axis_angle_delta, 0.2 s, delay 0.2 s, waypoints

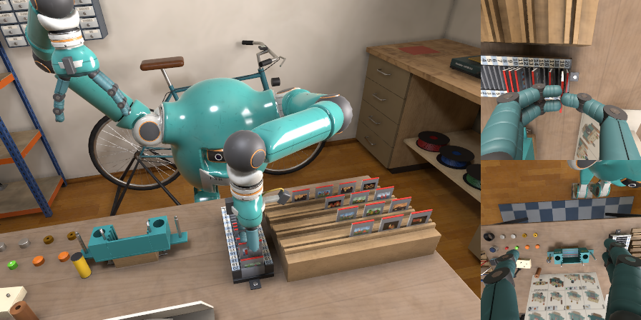R 311 -310 324, 0 0 -100, 0 100 0, 126, tips 0 -75 146, 12 74 147, -12 74 147. L 577 -2 92, -1 0 -100, 100 -1 -1, 0, tips 0 9 129, 12 -6 130, -12 -6 130. Base. Camera 1010 -65 598, -83 11 -55, 17 98 -6

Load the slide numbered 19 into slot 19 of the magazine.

right position: 0.0 0.0 0.0
left position: -0.1 0.1 -0.4; rotation: -0.84 -0.53 0.00 0.5; thumb: 0.0 -0.9 -0.7; index: 0.0 0.8 -0.5; middle: 0.0 0.9 -0.5
base: 0.0 0.0 0.0
